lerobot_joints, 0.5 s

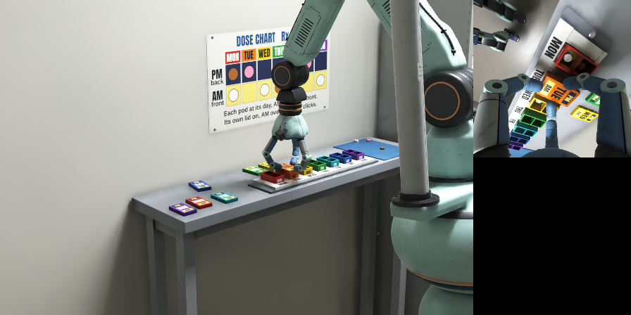R joints -10 25 119 -3 28 12, 401 74 885, 1 0 -100, 100 2 1, 38, tips 0 -25 132, 25 13 133, -24 13 133. Torso joints 280. Base. Camera -861 1261 1416, 75 -60 -28, -63 -78 -2
{"j1.pos": -10.2, "j2.pos": 24.8, "j3.pos": 119.3, "j4.pos": -3.3, "j5.pos": 28.2, "j6.pos": 11.9, "grip.pos": 26, "thumb_x.pos": 0.0, "thumb_y.pos": -24.5, "thumb_z.pos": 131.8, "index_x.pos": 25.1, "index_y.pos": 13.2, "index_z.pos": 132.7, "middle_x.pos": -24.3, "middle_y.pos": 12.7, "middle_z.pos": 132.8, "t1.pos": 280.4, "forward.pos": 0.0, "left.pos": 0.0, "turn_left.pos": 0.0}

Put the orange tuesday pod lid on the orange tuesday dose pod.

{"j1.pos": -10.2, "j2.pos": 25.2, "j3.pos": 119.4, "j4.pos": -3.3, "j5.pos": 27.7, "j6.pos": 11.9, "grip.pos": 26, "thumb_x.pos": 0.0, "thumb_y.pos": -28.0, "thumb_z.pos": 132.3, "index_x.pos": 24.1, "index_y.pos": 14.2, "index_z.pos": 132.2, "middle_x.pos": -23.8, "middle_y.pos": 13.7, "middle_z.pos": 132.3, "t1.pos": 280.4, "forward.pos": -0.1, "left.pos": 0.0, "turn_left.pos": 0.0}
